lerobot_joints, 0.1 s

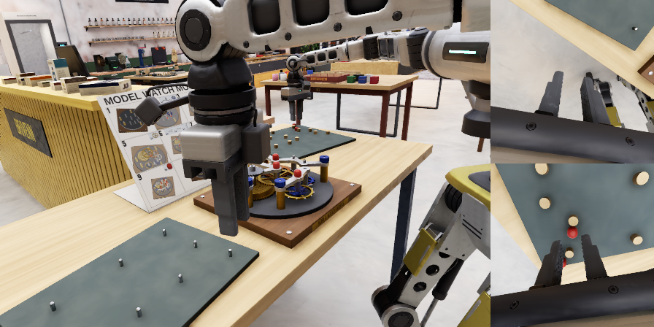R joints 76 92 -86 67 -85 82 33, 306 -659 65, -1 1 -100, 85 52 0, 25. L joints 111 41 -114 77 -72 85 9, 528 264 167, 0 0 -100, -40 -92 0, 24. Torso joints 424. Base. Camera 506 600 363, 1 -93 -36, -100 1 -7
{"right_j1.pos": 76.0, "right_j2.pos": 92.4, "right_j3.pos": -85.9, "right_j4.pos": 67.5, "right_j5.pos": -85.5, "right_j6.pos": 81.6, "right_j7.pos": 33.1, "right_grip.pos": 22, "left_j1.pos": 111.2, "left_j2.pos": 40.5, "left_j3.pos": -113.6, "left_j4.pos": 76.8, "left_j5.pos": -72.1, "left_j6.pos": 84.7, "left_j7.pos": 8.6, "left_grip.pos": 22, "t1.pos": 424.0, "forward.pos": 0.0, "left.pos": 0.0, "turn_left.pos": 0.0}

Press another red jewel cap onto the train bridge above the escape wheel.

{"right_j1.pos": 74.9, "right_j2.pos": 92.4, "right_j3.pos": -86.8, "right_j4.pos": 67.8, "right_j5.pos": -84.8, "right_j6.pos": 79.3, "right_j7.pos": 33.8, "right_grip.pos": 22, "left_j1.pos": 111.2, "left_j2.pos": 40.5, "left_j3.pos": -113.7, "left_j4.pos": 76.8, "left_j5.pos": -72.1, "left_j6.pos": 84.7, "left_j7.pos": 8.6, "left_grip.pos": 22, "t1.pos": 424.1, "forward.pos": 0.0, "left.pos": 0.0, "turn_left.pos": 0.0}
